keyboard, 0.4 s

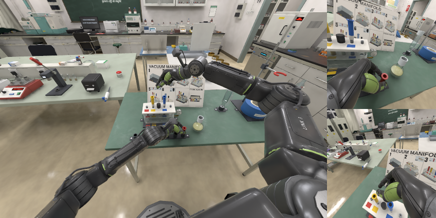R -29 297 514, -69 71 -16, -22 0 98, 0, tips 15 38 124, 17 56 125, 6 44 74, -10 40 66, -21 39 59. L 108 488 366, 77 64 4, 5 0 -100, 2, tips 15 -35 125, 15 -60 126, 7 -44 69, -10 -40 61, -21 -40 55. Base. Head -19 42. Camera 548, 0 67 74, 100 0 0

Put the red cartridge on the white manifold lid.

L> a6 r41 w2 q1 x2 middle 0 0 -3 ring 0 -1 -1 little -1 -1 -3
